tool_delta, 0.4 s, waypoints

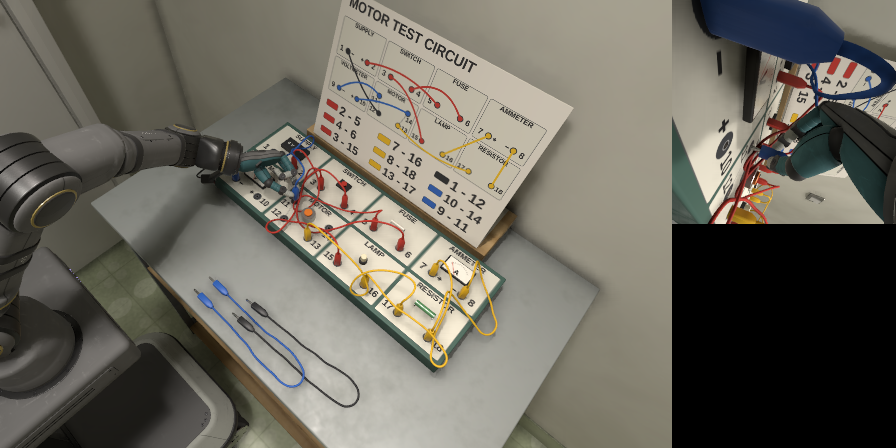R -53 679 511, 68 49 -55, 67 -10 74, 1, tips 11 29 104, 15 47 106, 5 37 53. Base. Camera 744, 4 84 54, 100 -4 0

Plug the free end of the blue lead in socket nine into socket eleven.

R506500504500500500499t506535480i507465477m500500500 B500500500
